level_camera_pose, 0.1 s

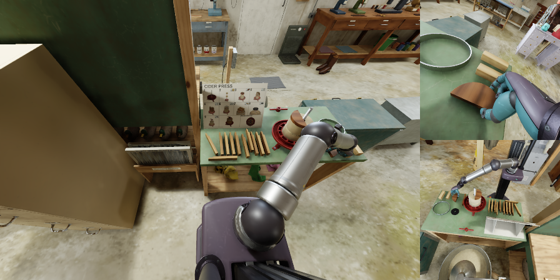R 781 756 470, -1 97 26, 100 0 2, 30, tips 15 15 124, 14 77 125, 6 43 70, -10 40 62, -21 40 57. Base. Camera 772, 0 81 59, 100 0 0
R695689367499597526600500502030t500500500i500500500m500500500r500500500l500500500 B500500500

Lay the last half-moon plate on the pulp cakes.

R695689367499597526600500502015t502530493i504471492m500500497r500500497l501500499
